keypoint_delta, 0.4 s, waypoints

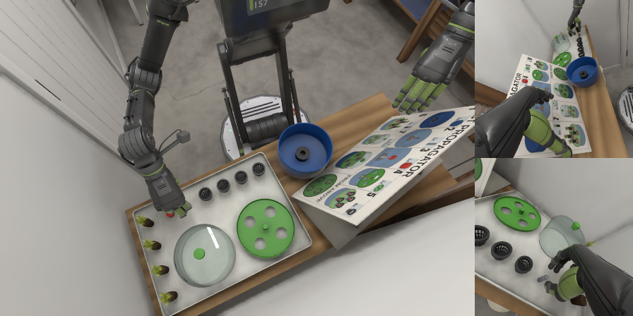R -223 739 173, 0 100 0, 42 0 -91, 24, tips 15 28 124, 23 66 125, 6 66 125, -10 40 66, -21 39 60. L 366 593 405, 1 100 -1, 61 0 80, 96, tips 15 12 123, 21 -106 124, 4 -106 125, -13 -107 122, -28 -104 102. Base. Camera 811, -9 93 37, 100 9 0

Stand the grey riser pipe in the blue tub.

R499530500500500504505500496t500500500i500500500m500500500r500500500l501500500 L500500500 B500500500
